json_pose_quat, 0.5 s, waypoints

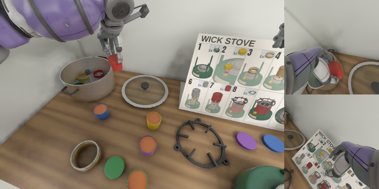R 453 -339 1153, 0 0 -100, 100 10 0, 40, tips 15 19 125, 24 74 125, 7 74 125, -10 40 66. L 590 131 1041, 0 0 -100, -78 -63 0, 51, tips 15 -14 124, 23 -80 125, 5 -80 125, -10 -43 56. Base. Head 3 47. Camera 178 4 1270, 68 3 -73, 5 -100 0
{"right": {"position": [0.453, -0.339, 1.153], "rotation": [0.001, 0.672, 0.740, 0.000], "gripper": 0.040, "thumb": [0.015, 0.019, 0.125], "index": [0.024, 0.074, 0.125], "middle": [0.007, 0.074, 0.125], "ring": [-0.010, 0.040, 0.066]}, "left": {"position": [0.590, 0.131, 1.041], "rotation": [0.001, 0.903, -0.431, -0.002], "gripper": 0.051, "thumb": [0.015, -0.014, 0.124], "index": [0.023, -0.080, 0.125], "middle": [0.005, -0.080, 0.125], "ring": [-0.010, -0.043, 0.056]}, "base": [0.000, 0.000, 0.000], "head": [0.045, 0.825]}

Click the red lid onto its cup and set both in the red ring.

{"right": {"position": [0.454, -0.339, 1.153]}, "left": {"position": [0.676, 0.268, 1.037], "rotation": [-0.002, 0.982, -0.190, -0.001], "gripper": 0.037, "thumb": [0.018, -0.051, 0.113], "index": [0.021, -0.062, 0.122], "middle": [0.005, -0.062, 0.120]}}
